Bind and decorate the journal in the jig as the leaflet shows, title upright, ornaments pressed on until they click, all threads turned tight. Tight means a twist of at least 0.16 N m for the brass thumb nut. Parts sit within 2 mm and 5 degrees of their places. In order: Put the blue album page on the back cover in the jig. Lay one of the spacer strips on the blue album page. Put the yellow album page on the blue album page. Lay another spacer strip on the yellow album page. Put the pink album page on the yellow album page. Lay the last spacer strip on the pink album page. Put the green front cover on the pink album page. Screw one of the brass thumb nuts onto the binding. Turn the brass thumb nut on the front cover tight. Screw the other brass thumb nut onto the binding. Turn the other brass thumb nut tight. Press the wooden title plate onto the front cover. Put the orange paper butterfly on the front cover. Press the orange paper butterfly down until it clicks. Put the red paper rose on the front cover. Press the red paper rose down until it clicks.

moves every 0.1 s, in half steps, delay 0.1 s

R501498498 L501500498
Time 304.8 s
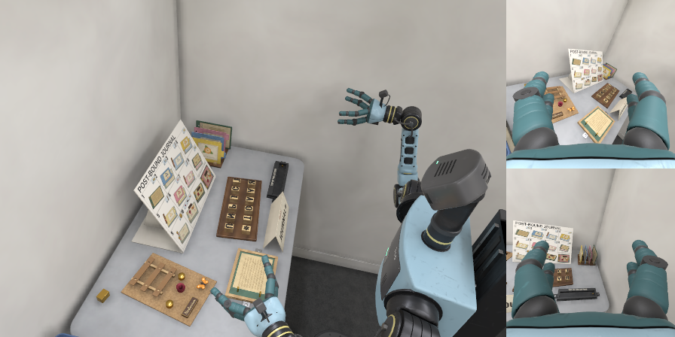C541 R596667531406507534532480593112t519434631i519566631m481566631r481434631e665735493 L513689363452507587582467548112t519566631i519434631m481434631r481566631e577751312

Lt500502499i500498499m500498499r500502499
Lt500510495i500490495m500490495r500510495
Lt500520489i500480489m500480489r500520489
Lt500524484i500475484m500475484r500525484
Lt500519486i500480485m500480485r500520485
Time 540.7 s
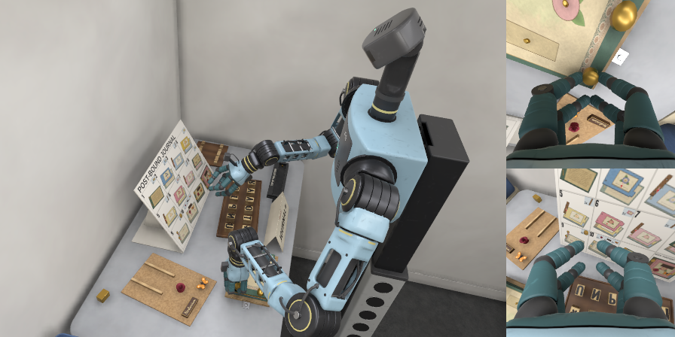C541 R487727478425565486482500598016t519484631i519516631m481516631r481484631e595701522 L509764407493600499516500401017t519516631i519483631m481493627r481506627e551690344

L507498520500642500500i501516493
L512498519500642500500t500491497i501515494m500503499r500496499
L514496515501640498500i501515494r500497499
L518496513501640498500
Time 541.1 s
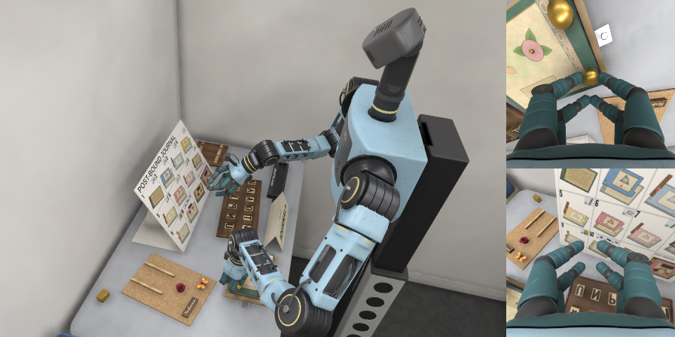C541 R487727478425565486482500598016t519484631i519516631m481516631r481484631e595701522 L510764410494600505436500423016t519516630i519483631m481493627r481506627e545685342

L520498509500640500500
L522498506500642500500t500492497i501514495m500502499r500498499
L522498501500640500500i501513495
L522498498500634500500i501512495m500501499r500499499
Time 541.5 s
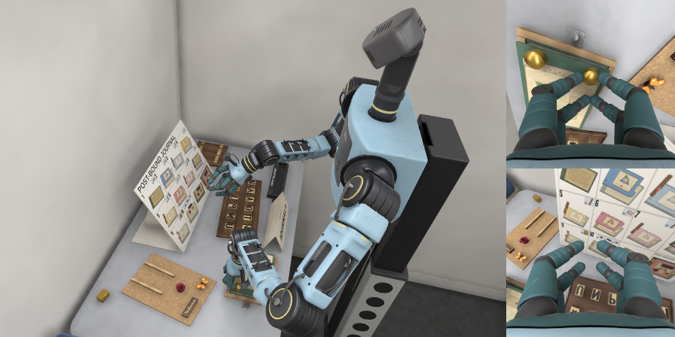C541 R487727478425565486482500598016t519484631i519516631m481516631r481484631e595701522 L513764412500600508400500497017t519516631i519484631m481493627r481506628e540681342

L515498497500594500500i501512495
Li501513495
L503496499500516500500t499491497i501515495m500504499r500497499
L503496499t499490496i501517493m500505498r500495497
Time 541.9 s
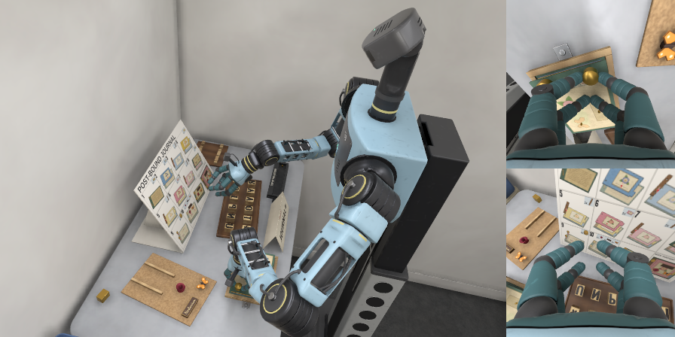C541 R487727478425565486482500598016t519484631i519516631m481516631r481484631e595701522 L515764411504600507411500546017t519516631i519483631m481492627r481506627e536678342

Lt500489496i501517493m500506498r500494497
Lt500490496i501516493m500505498r500495498
L502498501500498500500t500494498i501510497m500502499r500498499
L500498500500492500500t500499500i500502500m500501500r500499500
L499498502500480500500t500502500i500498500m500498500r500502500
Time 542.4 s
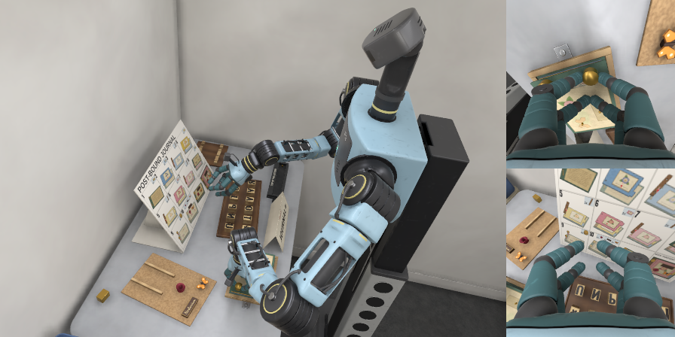C541 R487727478425565486482500598016t519484631i519516631m481516631r481484631e595701522 L515764411504600507412500547016t518516630i519483631m481493627r481506627e536678342

L496498502500460500500t500504500i500496500m500496500r500504500
L491498504500436500500m500496500r500504500
L487500502500404500500
L484500500500380500500m500494501r500506501
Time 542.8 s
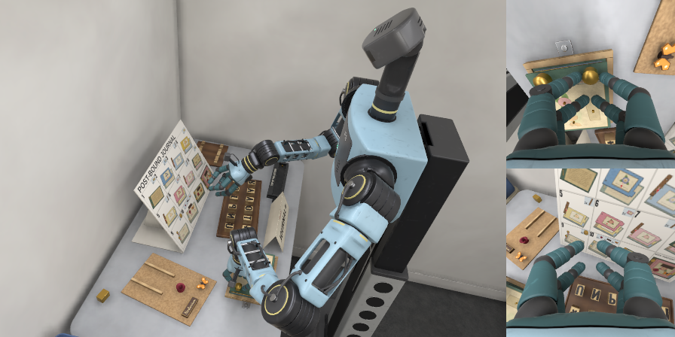C541 R487727478425565486482500598016t519484631i519516631m481516631r481484631e595701522 L514764412503600508404500528024t518520631i519480631m481490627r481509627e537679342

L483500497500366500500m500492502r500508502
L483498493500362500500t500501500m500492503r500509503
L485498489499360502500m500493503
L487500486498360499500r500505502
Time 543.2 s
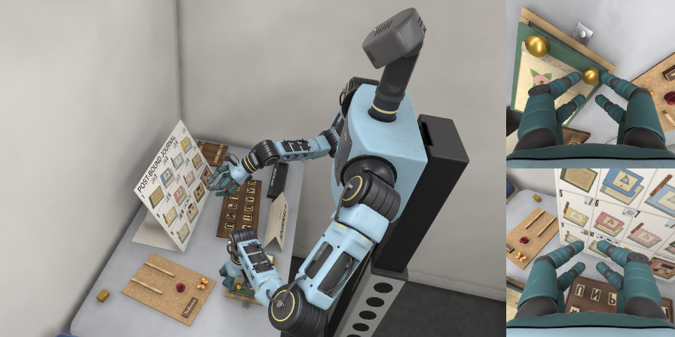C541 R487727478425565486482500598016t519484631i519516631m481516631r481484631e595701522 L511764411497600507411501455026t518521631i519479631m481483629r481516629e542682342

L491500483500360500500
L493500480500360500500
L498498478499360502500m500499500
L502498480499360502500
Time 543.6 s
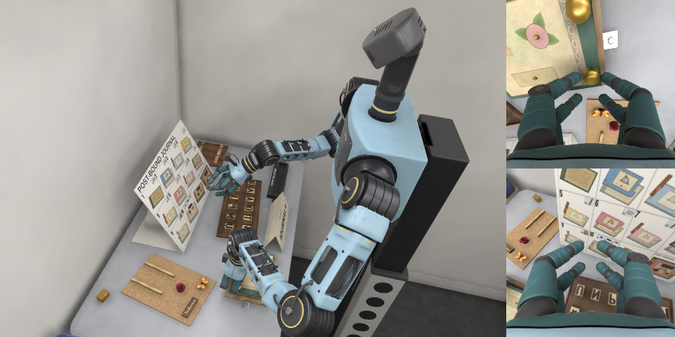C541 R487727478425565486482500598016t519484631i519516631m481516631r481484631e595701522 L509764408493600503475501403026t518522631i519479631m481479631r481521631e547687343

L508498482499360502500
L513500482500360500500
L516500484500360500500
L517500487500360500500e538526522
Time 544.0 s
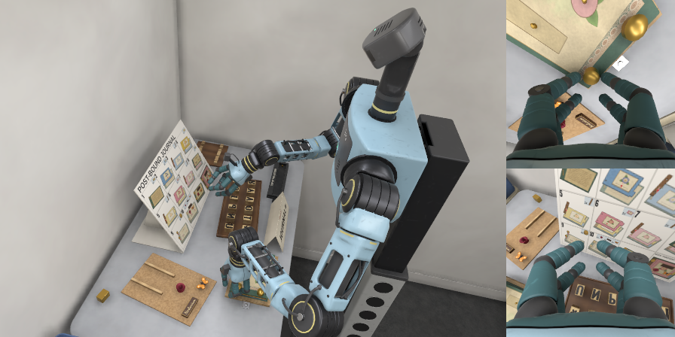C541 R487727478425565486482500598016t519484631i519516631m481516631r481484631e595701522 L509764405494600496555500417026t518522631i519479631m481479631r481521631e554691345

L519500490498360499500
L521500496497360501500
L523500499497360501500
L523498504499360502500
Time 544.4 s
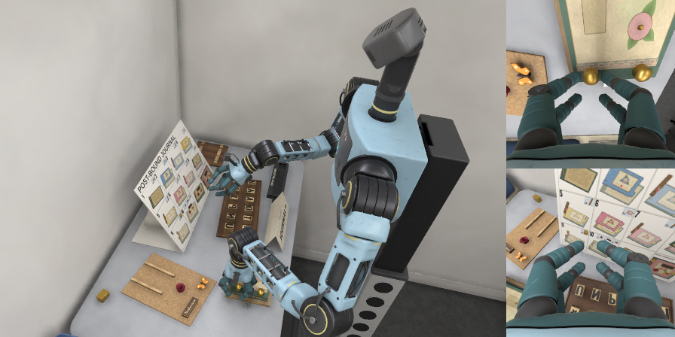C541 R487727478425565486482500598016t519484631i519516631m481516631r481484631e595701522 L512764403499600493599500486026t518522631i519479631m481479631r481521631e561696349

L521498507499362502500
L519498511499362502500
L517500514500360500500
L512500519500360500500
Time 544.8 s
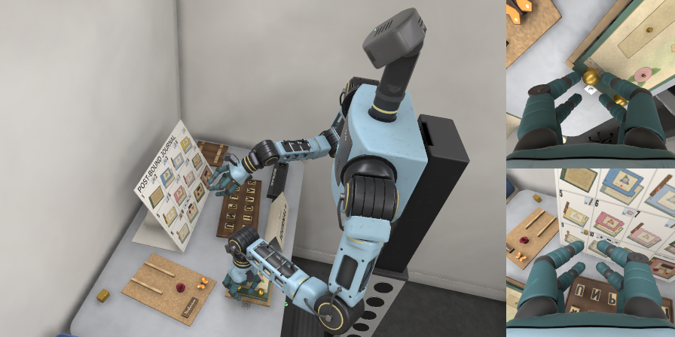C541 R487727478425565486482500598016t519484631i519516631m481516631r481484631e595701522 L516764404505600494577500564026t518522631i519479631m481479631r481521631e571701358

L510500519498360499500e547516575
L504500521497362501500e543512578
L500500521497362501500e540508583
L495500520499362502500e539502589
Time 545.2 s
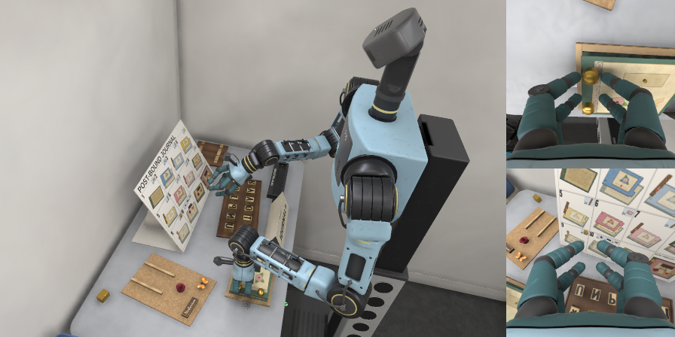C541 R487727478425565486482500598016t519484631i519516631m481516631r481484631e595701522 L518764407508600500503500600026t518522631i519479631m481479631r481521631e580704370

L492498518500360500500e535496591
L492498514500378500500e527494582
L495500509498422499500e516494553
L498500503497464501500e505498524
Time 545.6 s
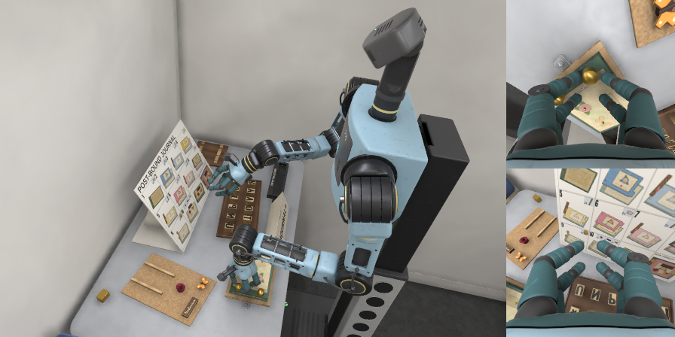C541 R487727478425565486482500598016t519484631i519516631m481516631r481484631e595701522 L516764410506600506429500570026t518522631i519479631m481479631r481521631e586704386

hold
hold
hold
Lt500496500i500505500m500505500r500495500
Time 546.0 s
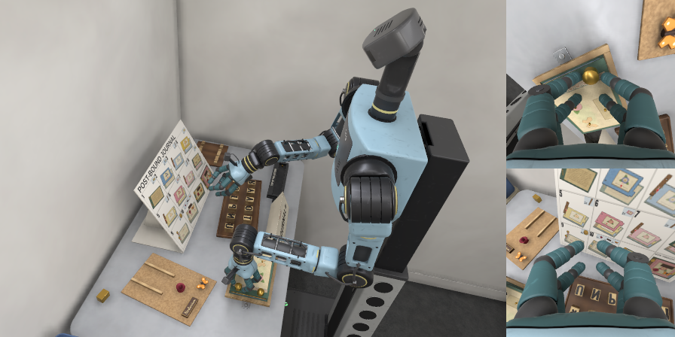C541 R487727478425565486482500598016t519484631i519516631m481516631r481484631e595701522 L516764411505600506419501558026t518522631i519479631m481479631r481521631e587704389

L503498499500502500500
L503498499500504500500t500496500i500505500m500505500
L503498499500506500500t500499500i500504499m500503499r500497499
L503498499502512501500t500493497i500512495m500510496r500490496
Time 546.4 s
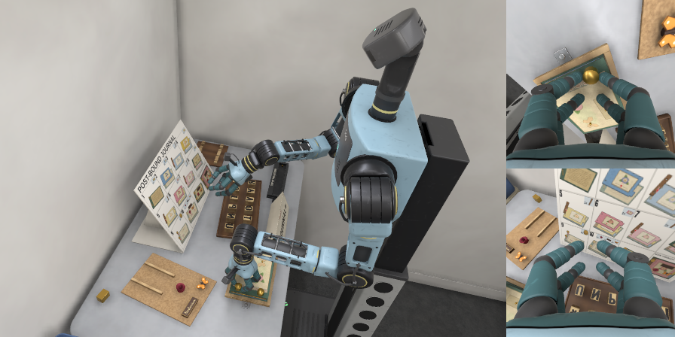C541 R487727478425565486482500598016t519484631i519516631m481516631r481484631e595701522 L516764411505600506419501559020t518519631i519482632m481483631r481517631e587704388

L504498498502518501500t500488495i500520491m500518492r500482492
L505498496500534500500t500486494i500522489m500519491r500481491
L507498492500552500500t500486495i500523490
L507498488500584500500m500510495r500490495
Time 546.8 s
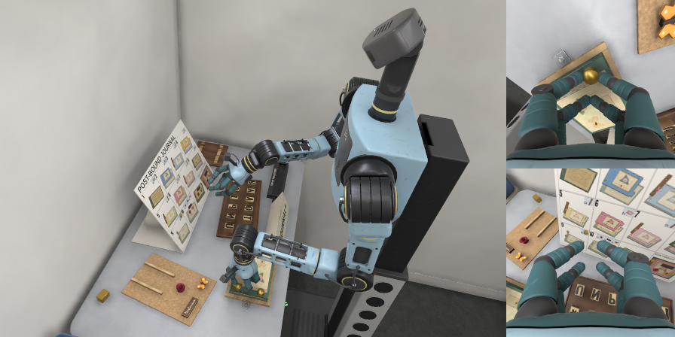C541 R487727478425565486482500598016t519484631i519516631m481516631r481484631e595701522 L516764411506600505428500570017t518517630i519484631m481494627r481506626e587704387

L509498484500612500500e470502423
L506498481500632500500t500488496i500520492m500508497r500492497e462500409
L506500478500640500500t500486495i500523490m500510495r500490495e456494408
L501500478500640500500e451490412
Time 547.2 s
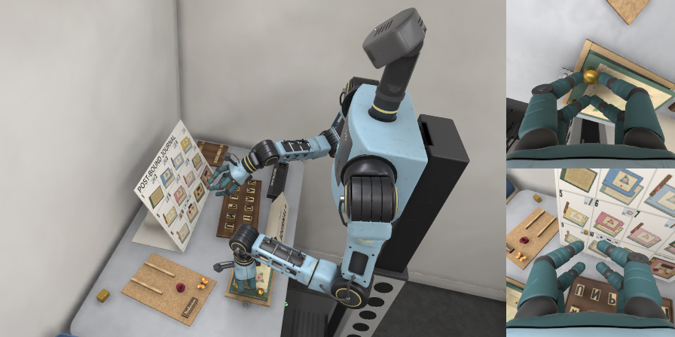C541 R487727478425565486482500598016t519484631i519516631m481516631r481484631e595701522 L517764408507600500487501599017t519517630i519484631m481494627r481506627e583705375

L496498479501640498500
L490498481501640498500t500487495m500510495r500490495
L489498482501640498500
L485498487502640501500
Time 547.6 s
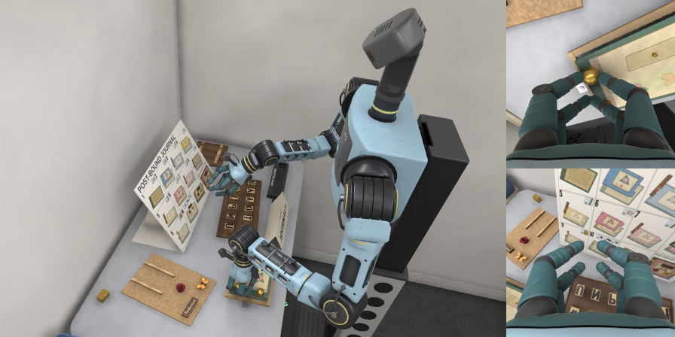C541 R487727478425565486482500598016t519484631i519516631m481516631r481484631e595701522 L516764404506600494565501576017t519517630i519484631m481494627r481506627e574703361

L483498490501640498500i500522490m500509496r500491496
L482498495501640498500
L482498499501640498500
L482498503502640501500t500488496i500521491
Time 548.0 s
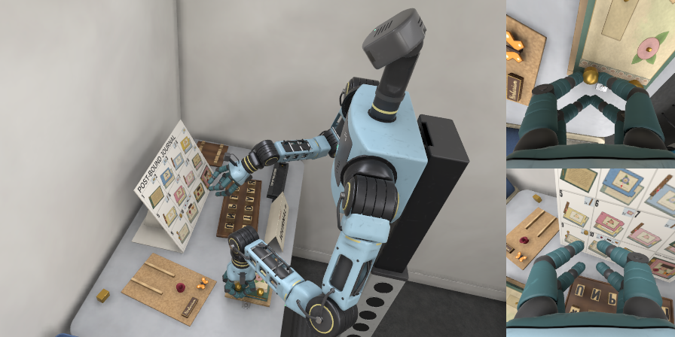C541 R487727478425565486482500598016t519484631i519516631m481516631r481484631e595701522 L513764403500600492600500502017t519516630i519484631m481494627r481506627e564698351

L484498507502640501500
L486498513500640500500
L488498514500640500500t500489496i500520491m500508496r500493496
L490498517501640498500m500507497r500493497
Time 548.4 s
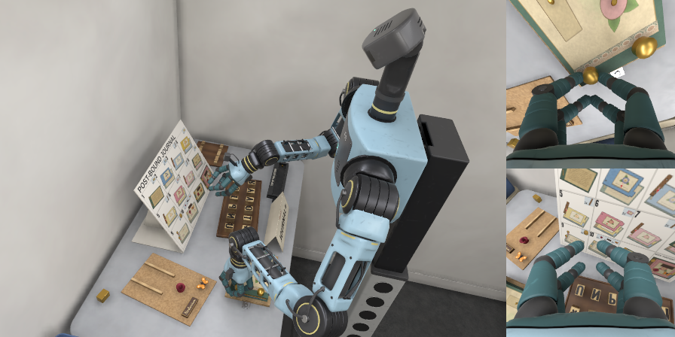C541 R487727478425565486482500598016t519484631i519516631m481516631r481484631e595701522 L510764404494600495568500426017t519517630i519484631m481494627r481506627e556693346

L496498519501642498500i500519492m500506497r500494497
L500498521500642500500t500490496
L504498521500640500500
L508498518500640500500i500518492
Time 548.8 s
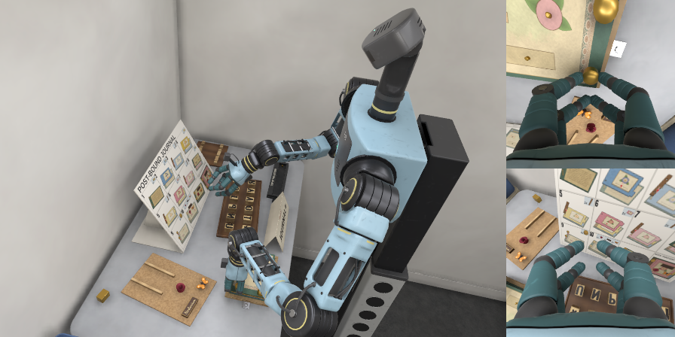C541 R487727478425565486482500598016t519484631i519516631m481516631r481484631e595701522 L508764408492600501489500401017t519517630i519483631m481494627r481506627e549688343

L513498517500640500500i501519492
L517498514500640500500t500489496i501520491m500508496r500493496
L519498511501640498500i501521491r500492496
L521498507501642498500t500488496i501521491
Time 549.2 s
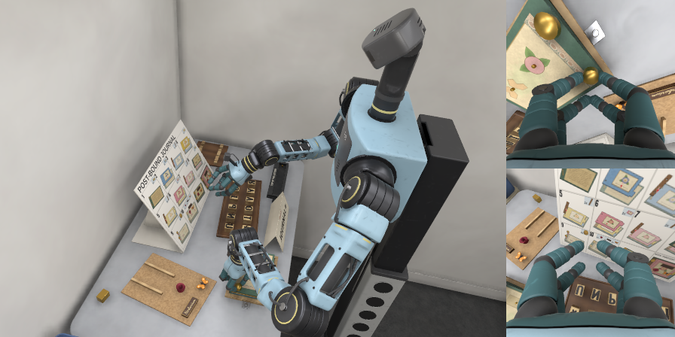C541 R487727478425565486482500598016t519484631i519516631m481516631r481484631e595701522 L510764411495600506419500442017t519517630i519484631m481494627r481506627e543684342

L521496503500642500500i501521491
L523498499500640500500i501521491
L521498496500632500500
L515498495500594500500i501520491
